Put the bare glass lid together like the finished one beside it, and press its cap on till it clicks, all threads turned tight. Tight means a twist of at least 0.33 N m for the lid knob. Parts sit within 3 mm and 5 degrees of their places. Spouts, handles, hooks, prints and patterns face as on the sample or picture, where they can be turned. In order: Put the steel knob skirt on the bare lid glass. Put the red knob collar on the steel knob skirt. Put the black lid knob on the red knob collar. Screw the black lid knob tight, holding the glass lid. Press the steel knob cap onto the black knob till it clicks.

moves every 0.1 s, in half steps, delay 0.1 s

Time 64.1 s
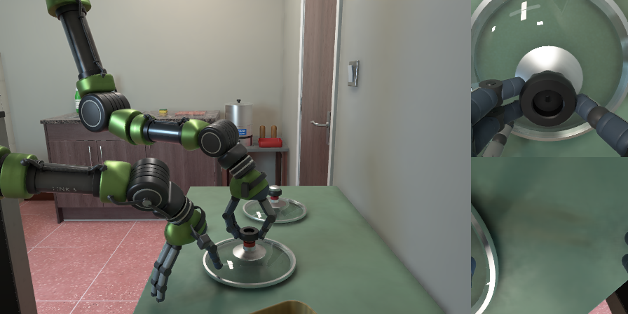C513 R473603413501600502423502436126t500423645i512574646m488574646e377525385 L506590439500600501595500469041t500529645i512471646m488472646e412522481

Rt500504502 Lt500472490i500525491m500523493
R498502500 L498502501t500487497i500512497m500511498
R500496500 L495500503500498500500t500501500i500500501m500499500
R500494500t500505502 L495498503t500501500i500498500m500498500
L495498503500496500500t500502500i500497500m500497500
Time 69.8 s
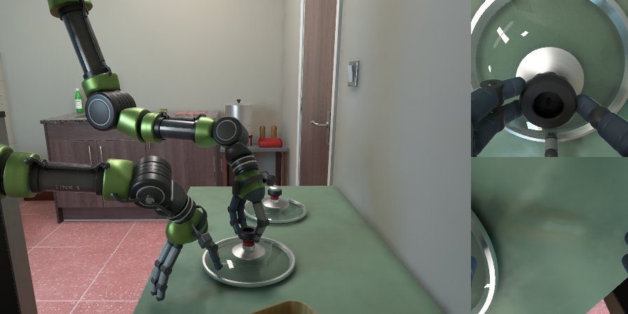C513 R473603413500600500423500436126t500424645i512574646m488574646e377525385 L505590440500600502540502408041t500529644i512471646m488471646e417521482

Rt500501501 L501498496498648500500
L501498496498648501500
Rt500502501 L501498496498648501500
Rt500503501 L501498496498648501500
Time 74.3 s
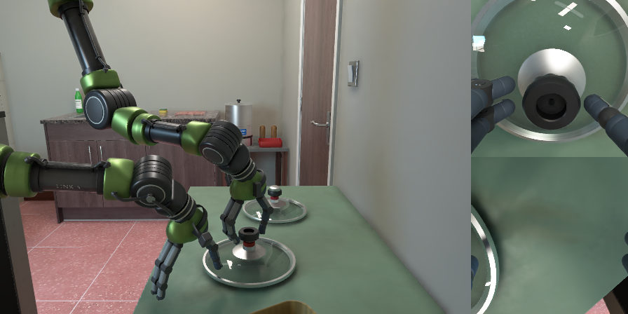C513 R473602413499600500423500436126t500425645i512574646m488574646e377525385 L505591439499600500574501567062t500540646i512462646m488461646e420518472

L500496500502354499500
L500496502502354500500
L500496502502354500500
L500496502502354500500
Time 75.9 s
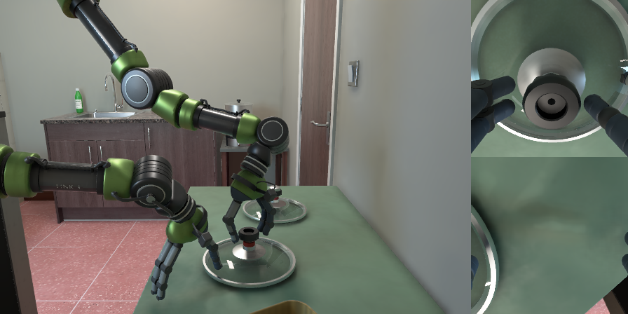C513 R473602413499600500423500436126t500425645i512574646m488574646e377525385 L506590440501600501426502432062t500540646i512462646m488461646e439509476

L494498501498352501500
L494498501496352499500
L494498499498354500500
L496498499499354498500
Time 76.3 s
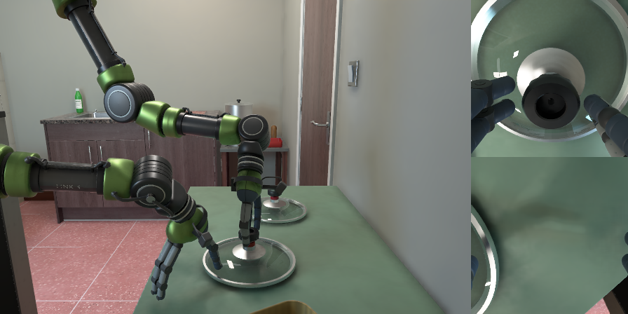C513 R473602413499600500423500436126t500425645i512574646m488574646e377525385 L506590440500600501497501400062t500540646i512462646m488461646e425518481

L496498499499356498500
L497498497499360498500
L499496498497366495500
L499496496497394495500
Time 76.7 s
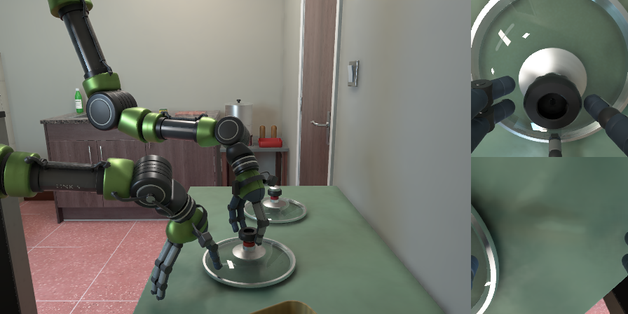C513 R473602413499600500423500436126t500425645i512574646m488574646e377525385 L505590440499600502567502426062t500540646i512462646m488461646e414522482

L501496496497432495500
hold
hold
hold
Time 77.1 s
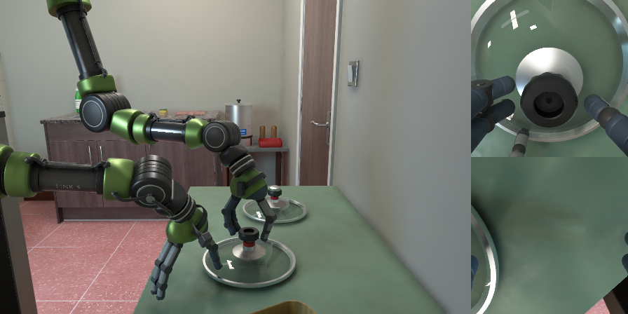C513 R473602413499600500423500436126t500425645i512574646m488574646e377525385 L506590439501600500585500448062t500540646i512462646m488461646e411522482

hold
Lt500499500i500501500m500501500
Lt500495500i500505500m500505500
L498500501500502500500
Lt500495500i500505500m500505500
L498500501500504500500t500495500i500505500m500505500
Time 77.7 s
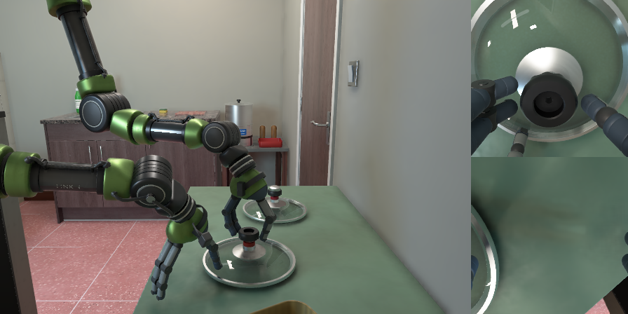C513 R473602413499600500423500436126t500425645i512574646m488574646e377525385 L506590440501600500585500448054t500536646i512465646m488465646e411522482

L498498500t500495500i500505500m500505500
L496498499500504500500t500495500i500505500m500505500
L498498500500514500500t500499500i500505500m500505500
L498498500500528500500t500499500i500501500m500501500
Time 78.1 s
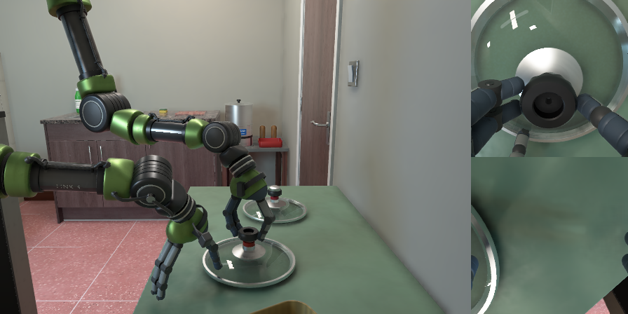C513 R473602413499600500423500436126t500425645i512574646m488574646e377525385 L506590440501600500584500446045t500532646i512470646m488470647e411522482

R498502500 L498498500500560500500t500486496i500509498m500509498
R498504500 L498498500502592500500t500473491i500518495m500518495
R496508499 L498498500500620500500t500466486i500525492m500525492
R496510499 L500498498500636500500t500468487
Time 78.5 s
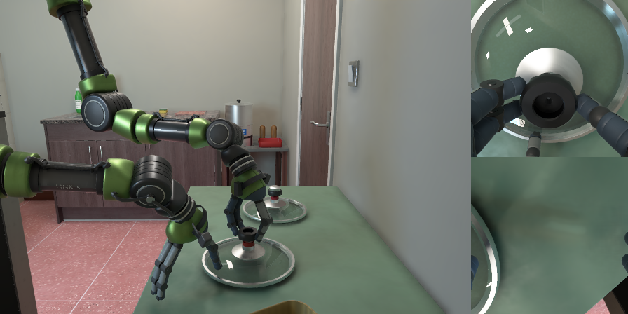C513 R473602413500600500423500436126t500425645i512574646m488574646e377525385 L505590440500600501563501422041t500529645i512471646m488471646e415522482

Rt500500501 L500498498498644501500t500468487i500526491m500527491
R496508499t500500501 L501498496498648501500t500469487
L501498496498648501500
L501498496498648501500
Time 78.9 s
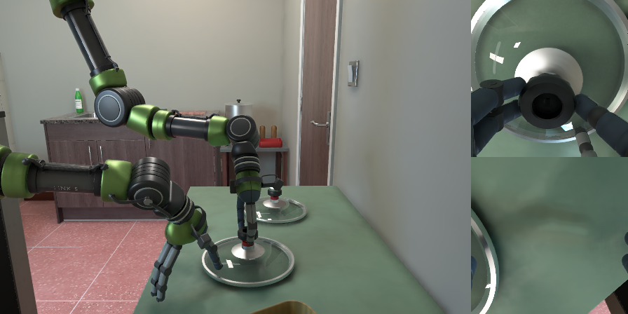C513 R473603413501600501423501436126t500423645i512574646m488574646e377525385 L505591440500600502492502400041t500528644i512471646m488470646e427517480

Rt500502501 L501498496498648501500
Rt500503501 L499498498500648502500
Rt500504502 L499500498500646502500
L497500497500646502500
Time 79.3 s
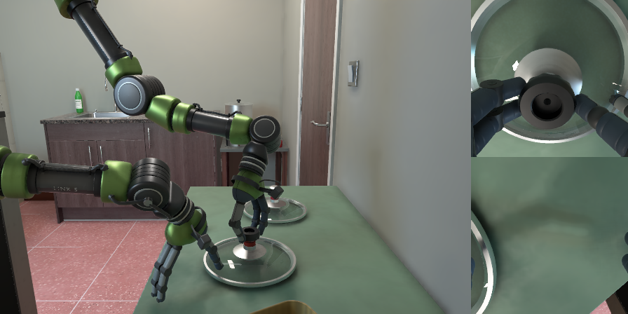C513 R473603413501600501423501436126t500422645i512574646m488574646e377525385 L506591439501600501423502436041t500528644i512471646m488470646e442507475

Rt500505502 L496500499501646502500
L496500499501648502500
Rt500506502 L496500499503648503500
L496500499503648503500
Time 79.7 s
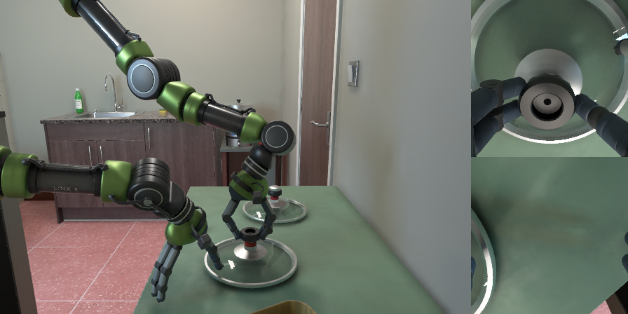C513 R473603413501600501423502436126t500423645i512574646m488574646e377525385 L506591439501600499400502508041t500529644i512471646m488471646e450498466

L496500501504648501500
Rt500505502 L496500501502650500500
Rt500505502 L496500501502650500500
L496500501504650499500
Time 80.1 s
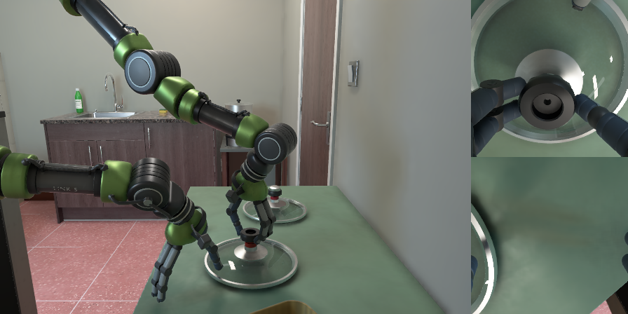C513 R473603412501600501423502436126t500425645i512574646m488574646e376526385 L506591439501600499436501577041t500529644i512471646m488471646e445500462

L495500503504648499500
L495500503504648499500
L495500503504648499500
L498500501503650497500
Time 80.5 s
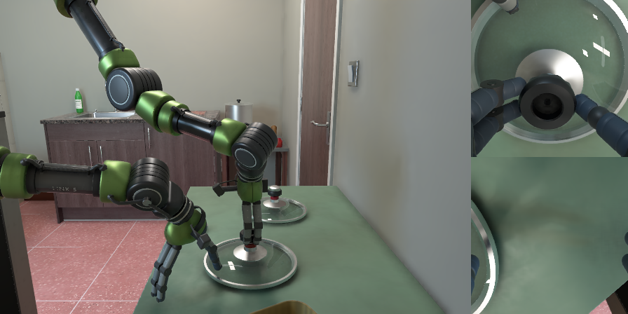C513 R473603412502600501423502436126t500426646i512574646m488574646e376526385 L506591439499600499509501600041t500529644i512472646m488471646e432511465

Rt500502501 L498500501503650497500
L498500501501650496500
L496500501501650496500
Rt500501500 L498500501501648496500
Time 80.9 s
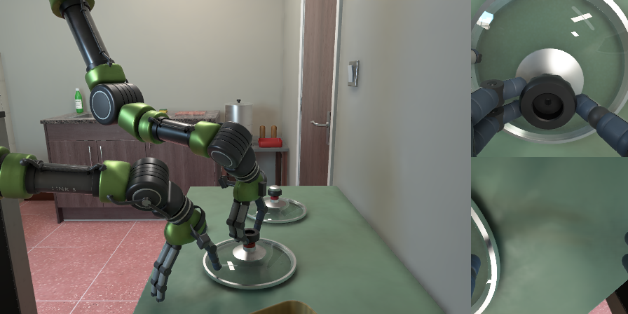C513 R473603412502600502423502436126t500427646i512574646m488574646e376526385 L506591439498600500577502564041t500529644i512472646m488471646e419519473

L498500501501644496500
Rt500499500 L500500502499638496500
L500500500497612495500
Rt500499500 L502500500498572493500
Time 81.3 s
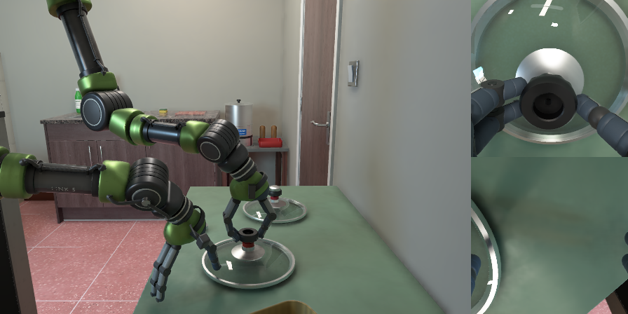C513 R473603413502600502423502436126t500427646i512574646m488574646e376526385 L505591439498600501600502493041t500529644i512472646m488471646e413522480

Rt500499499 L502500499497536495500
Rt500499499 L500500498
Rt500499500
Rt500499500
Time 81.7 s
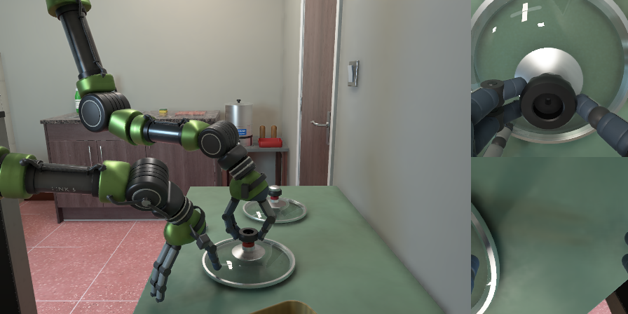C513 R473603412502600501423502436126t500426645i512574646m488574646e376526385 L506591439500600501595501470041t500529644i512472646m488471646e412522481

Rt500499500
R500504502 L498498500t500483496i500513497m500514497
R501496502t500499500 L495498503t500499500i500501500m500501500
R501492502 L495496503500498498500t500501500i500499500m500499500
L495496503500496498500t500502500i500497500m500497500
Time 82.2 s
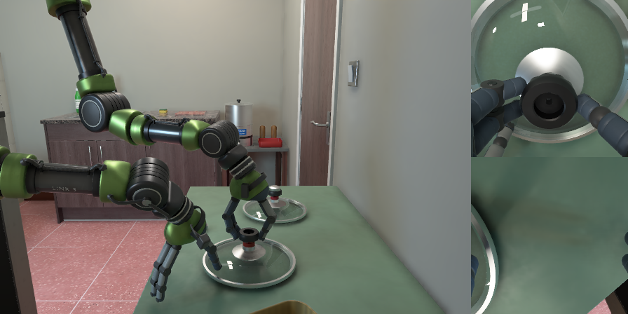C513 R473602412501600501423501436126t500425646i512574646m488574646e377526385 L505591439500600500595500470044t500532645i512471646m488470646e411522481

L498498501500488498500t500502500i500496500m500496500
R500496502t500499499 L498498501499474498500t500507500i500491500m500492500
L498498501500448500500t500508500
L496498499500414500500t500505500m500495500
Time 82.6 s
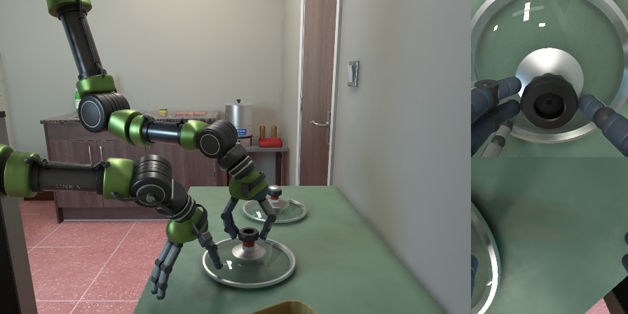C513 R473602413500600500423500436126t500424645i512574646m488574646e377525385 L505591440500600500598500481058t500538645i512464646m488464646e411522481

Rt500501500 L499498498500386500500
L500498498500368498500
L502498499501358496500
L502496499501354496500
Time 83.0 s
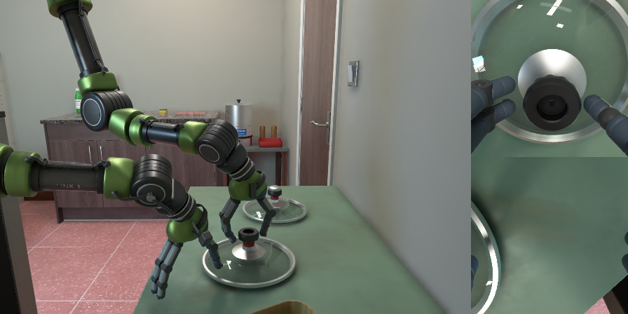C513 R473602413499600500423500436126t500425645i512574646m488574646e377525385 L505591439499600500590501544061t500540645i512462646m488462646e416520475

L502496500501354496500
L502496500500354498500
L500496502502354499500
L500496502502354500500
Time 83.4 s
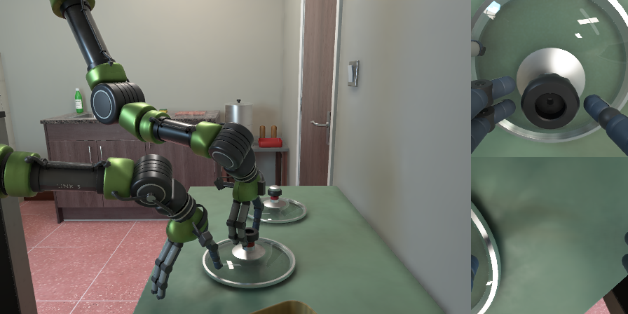C513 R473602413499600500423500436126t500425645i512574646m488574646e377525385 L505591439500600499532501595061t500540645i512462646m488462646e428513467

L500496502502354500500
L500496502502354500500
L499496504502354500500
L497496503500354500500
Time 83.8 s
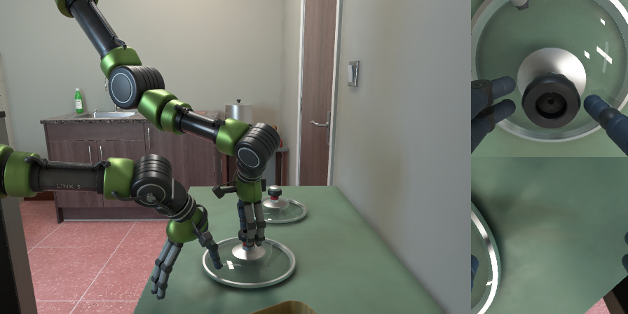C513 R473602413499600500423500436126t500425645i512574646m488574646e377525385 L506591439501600500456501590061t500540645i512462646m488462646e442503462

L497496505500354502500
L495496505500354502500
L497496505500354502500
L497496503500354502500
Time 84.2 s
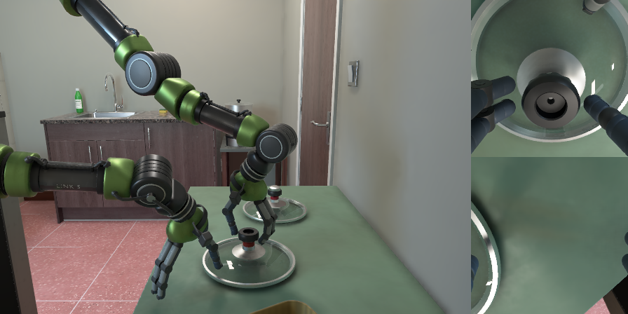C513 R473602413499600500423500436126t500425645i512574646m488574646e377525385 L506591439501600500405501532061t500540645i512462646m488462646e450498465

L495498503500354500500
L496496501498354500500
L496498501498354500500
L496498501498354500500
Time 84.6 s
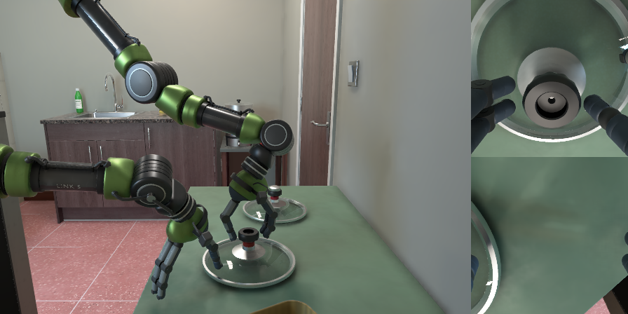C513 R473602413499600500423500436126t500425645i512574646m488574646e377525385 L506591439501600501410502456061t500540645i512462646m488462646e443506473

L496498501498354501500
L494498501498354501500
L494496501496354499500
L494498501498354500500
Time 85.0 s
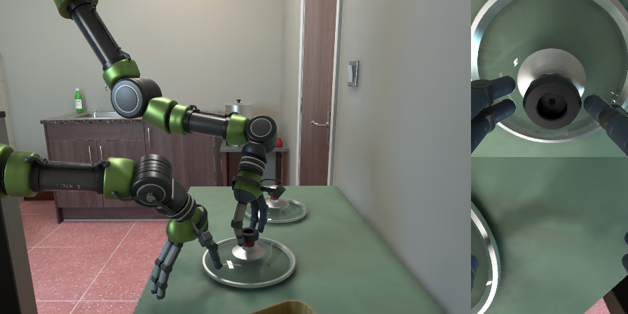C513 R473602413499600500423500436126t500425645i512574646m488574646e377525385 L506591440500600502468502405061t500540645i512462646m488462646e430515480

L496498501499354498500
L496498499499354498500
L497498497497358497500
L497496497497362497500
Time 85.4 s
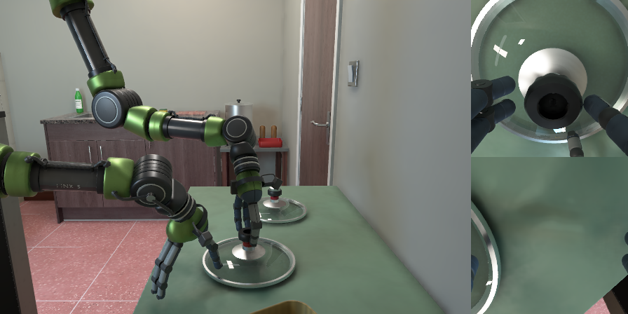C513 R473602413499600500423500436126t500425645i512574646m488574646e377525385 L505591440499600502544502410061t500540645i512462646m488462646e417521482

L499496496497376495500
L501496496497412495500
hold
hold
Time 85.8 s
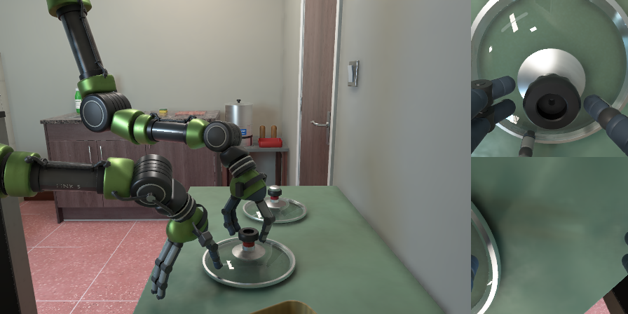C513 R473602413499600500423500436126t500425645i512574646m488574646e377525385 L505590440500600500584500446061t500540645i512462646m488462646e411523482

hold
hold
hold
Lt500495500i500505500m500505500
L496498499500502500500
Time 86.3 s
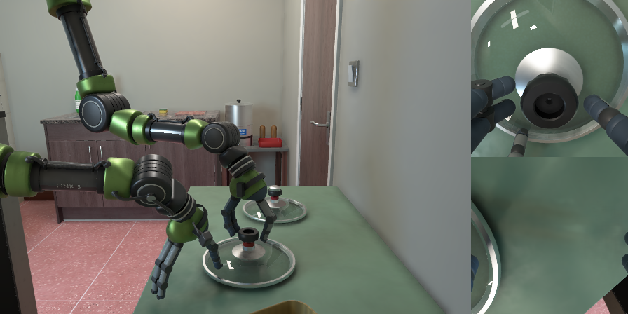C513 R473602413499600500423500436126t500425645i512574646m488574646e377525385 L505590440501600500586499448059t500539645i512462646m488463646e411523482

Lt500495500m500505500
L498498500500504500500t500496500i500505500m500505500
Lt500496500m500505500
L498500501500504500500t500496500i500504500m500505500
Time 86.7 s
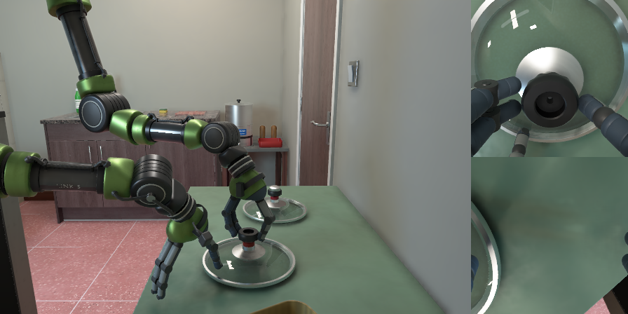C513 R473602413499600500423500436126t500425645i512574646m488574646e377525385 L505590439501600500585499447048t500533645i512468646m488469646e411523482

L498500501500514500500t500501500i500504500m500505500
L498500501500528500500i500504500m500499500
R498502500 L498500500502560500500i500504500m500499500
R496506499 L498498500501592502500i500501500
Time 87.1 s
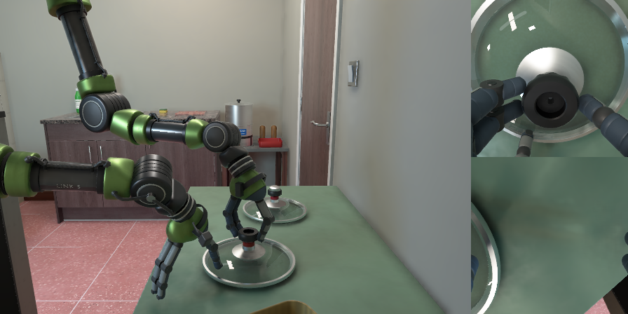C513 R473602413499600500423500436126t500425645i512574646m488574646e377525385 L505591440500600501577500437047t500535645i512472646m488470647e412522483

R496508499 L500498498500620502500t500489498i500506498m500509498
R496510499 L502498499498636500500t500477494i500516496m500518496
R496510499 L500498498498644500500t500467488i500524492m500525492
L501498496498648500500i500525492m500524492
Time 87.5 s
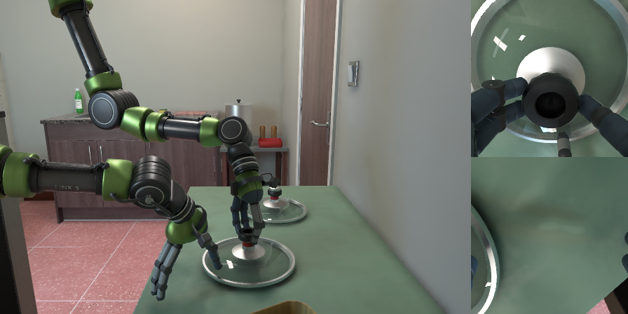C513 R473602413501600501423501436126t500425645i512574646m488574646e377525385 L505591440500600502521502402041t500531644i512473646m488473646e420520482

R496508499 L501498496498648501500t500468488i500526491m500525491
L501498496498648501500t500469488
Rt500501501 L500498498498648501500
L499498498500648502500
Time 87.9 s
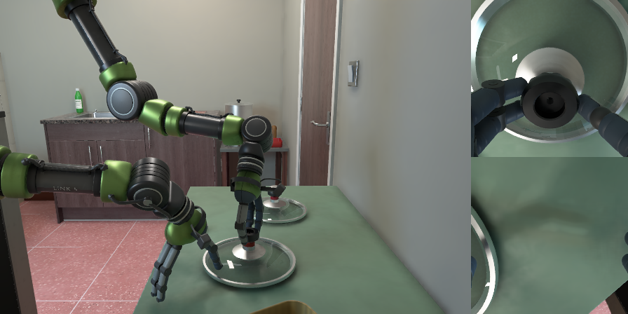C513 R473603413501600501423502436126t500423645i512574646m488574646e377525385 L506591440501600501446502416041t500531644i512473646m488473646e435512478

L499498498500648502500
L497498497501648502500
Rt500503501 L497500497501648504500
Rt500503502 L495500497501648502500
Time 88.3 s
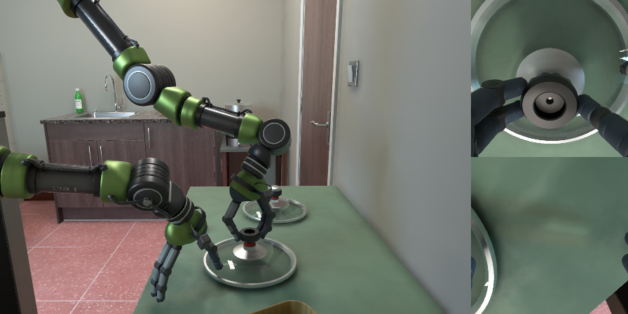C513 R473603413501600501423502436126t500423645i512574646m488574646e376525385 L506591439502600500402502480041t500531644i512473646m488473646e447502470

Rt500503502 L494500499501648502500
Rt500504502 L494500499501648502500
L494500499503648503500
L494500499504648501500
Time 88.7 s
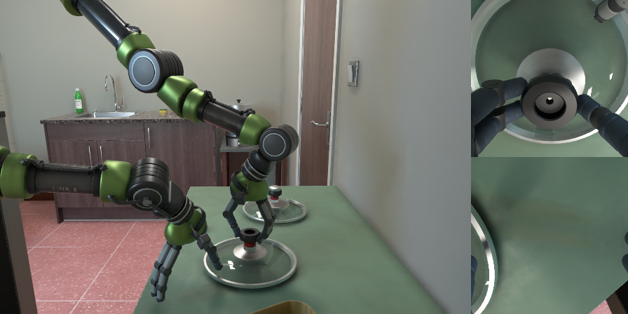C513 R473603413502600501423502436126t500424646i512574646m488574646e376525385 L506591439501600499416501555041t500531644i512473646m488473646e450496463

L496500501504650501500
L496502501504650499500
L496502501504650499500
Rt500503500 L496502501504648499500
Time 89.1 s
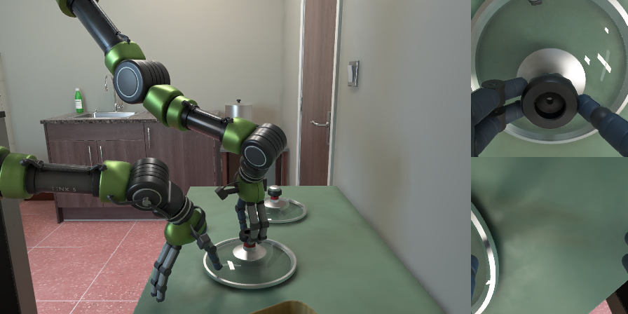C513 R473603412502600501423502436126t500425646i512574646m488574646e376526385 L506591439500600499480501598041t500531644i512473646m488473646e439505463

L496500501502648499500
L497500503503650497500
L497500503503650497500
Rt500502501 L497502503503650497500
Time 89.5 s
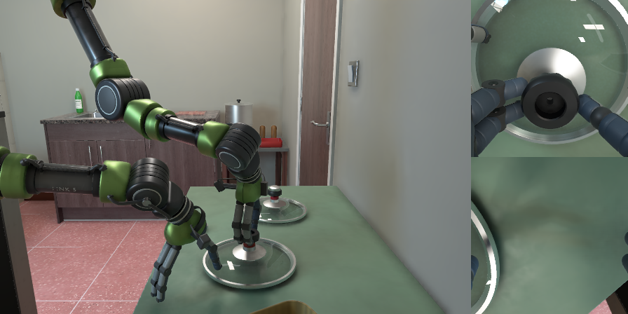C513 R473603413502600501423502436126t500426645i512574646m488574646e376526385 L506591438498600499556502583041t500531644i512473646m488473646e425515469

L497502503501650496500
L498502501501648496500
L500500502499644496500
L500500502499638494500
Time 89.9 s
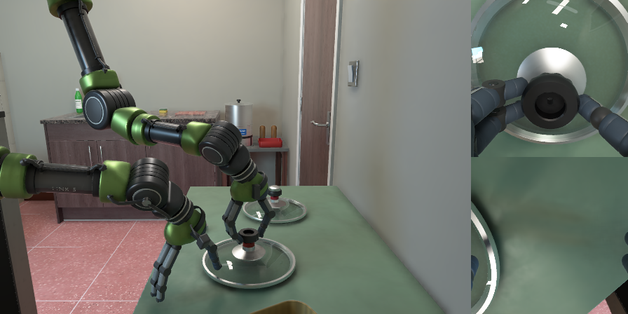C513 R473603413501600501423502436126t500426645i512574646m488574646e376525385 L505591439497600501598502519041t500531644i512473646m488473646e415521477

Rt500501501 L502500500498612493500
L502500500498572493500
hold
L502500500499514496500
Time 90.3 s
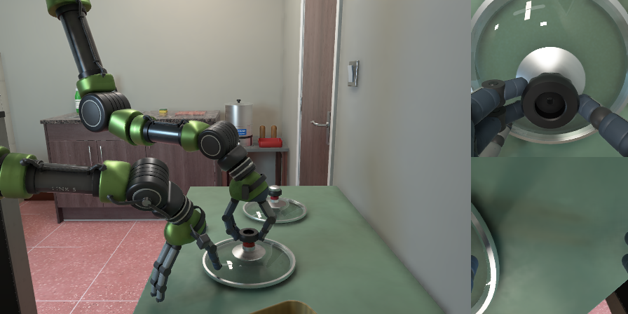C513 R473603413501600501423502436126t500425645i512574646m488574646e376526385 L505591439499600501596501471041t500531644i512473646m488473646e412522481

hold
hold
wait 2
R500500502 L498498500t500484496i500514497m500513497
R500494502 L498496501499498498500t500499500i500501500m500501500
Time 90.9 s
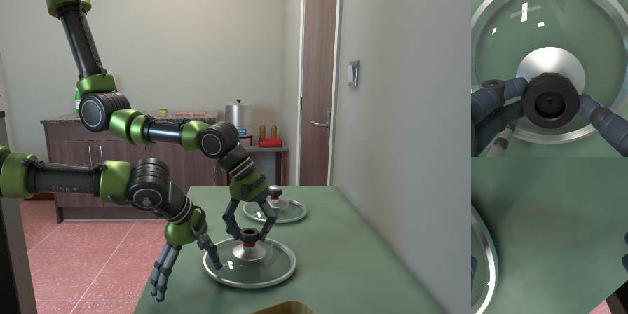C513 R473603413501600501423502436126t500424645i512574646m488574646e377525385 L506591439500600501595501469041t500531644i512473646m488473646e412522481

Lt500501500i500499500m500499500
R500494502 L500496502499494498500t500502500i500497500m500497500
Rt500502501 L500496502498482500500t500502500i500496500m500496500
L500496500500464500500t500507500i500490500m500490500
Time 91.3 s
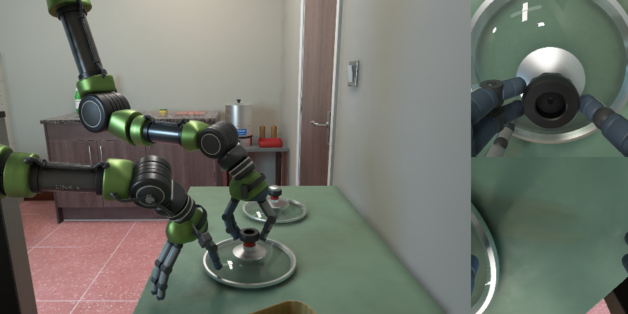C513 R473602413500600500423500436126t500426646i512574646m488574646e377525385 L506591439500600500596500472048t500535645i512470646m488470646e411522481

Rt500499500 L498498500500430500500t500507500
L498498500500398498500t500504501
L498498500500374498500
Rt500499499 L500498500500362498500m500499501
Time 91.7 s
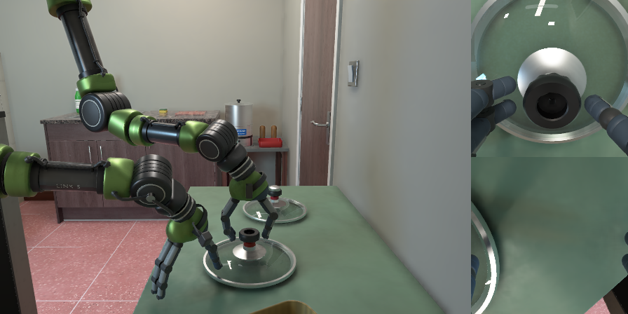C513 R473602413499600500423500436126t500425646i512574646m488574646e377525385 L505591439499600500599501516062t500541645i512462646m488462646e413521478

L502498499501356496500
L502498499501354496500i500499501
L502498500503354497500
L502496500502354499500
